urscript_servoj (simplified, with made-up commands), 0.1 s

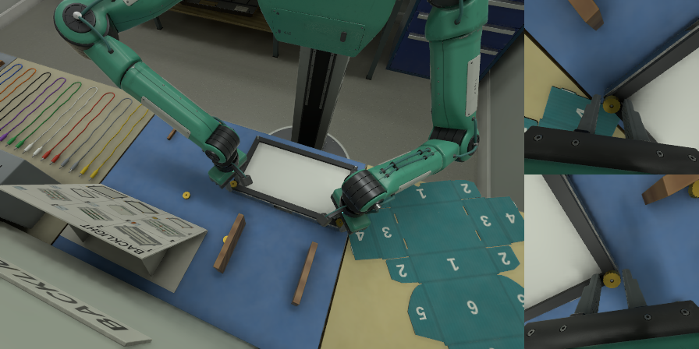R joints 83 30 -121 107 -107 59 -169, 481 -119 816, 0 1 -100, 95 -31 0, 31. L joints 17 30 -32 110 36 -106 169, 482 223 816, 0 -1 -100, -76 -65 1, 32. Torso joints 711. Base. Camera 793 131 1549, -44 -21 -87, -38 93 -3
right: servoj([1.4531, 0.5184, -2.1082, 1.8629, -1.8757, 1.0296, -2.9446])
right: rq_move(182)
left: servoj([0.2956, 0.5172, -0.5500, 1.9136, 0.6229, -1.8464, 2.9445])
left: rq_move(182)
set_torso([0.711])
set_base([0.000, 0.000, 0.0000])

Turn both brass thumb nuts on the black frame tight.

right: servoj([1.4532, 0.5184, -2.1095, 1.8616, -1.8740, 1.0278, -2.9628])
left: servoj([0.2955, 0.5111, -0.5478, 1.9125, 0.6136, -1.8514, 2.9654])
set_base([0.000, 0.000, 0.0001])
